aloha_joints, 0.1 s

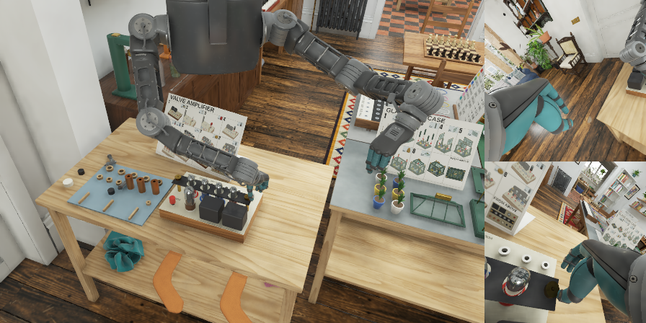R joints 44 4 -76 66 82 -72 -84, 370 107 956, 0 0 -100, -71 70 0, 43, tips 10 16 124, 24 74 125, 6 74 125, -10 40 66. L joints 61 42 -30 61 84 -89 -54, 652 372 1289, 2 -5 -100, -49 87 -5, 4, tips 15 -33 124, 16 -61 125, 7 -43 74, -10 -40 66. Torso joints 596. Base. Camera 1348 -143 1936, -76 15 -63, 17 98 3
[1.073, 0.731, -0.520, 1.058, 1.466, -1.552, -0.948, 0.05, 0.015, -0.033, 0.124, 0.016, -0.061, 0.125, 0.007, -0.043, 0.074, -0.010, -0.040, 0.066, 0.763, 0.076, -1.334, 1.155, 1.430, -1.260, -1.473, 0.45, 0.010, 0.016, 0.124, 0.024, 0.074, 0.125, 0.006, 0.074, 0.125, -0.010, 0.040, 0.066, 0.596, 0.000, 0.000, 0.000]

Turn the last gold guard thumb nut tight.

[1.071, 0.731, -0.519, 1.061, 1.466, -1.551, -0.947, 0.05, 0.015, -0.033, 0.124, 0.015, -0.060, 0.125, 0.007, -0.043, 0.074, -0.010, -0.040, 0.066, 0.763, 0.082, -1.334, 1.157, 1.428, -1.260, -1.472, 0.51, 0.017, 0.011, 0.125, 0.024, 0.075, 0.125, 0.006, 0.075, 0.125, -0.010, 0.040, 0.066, 0.596, 0.000, 0.000, 0.000]
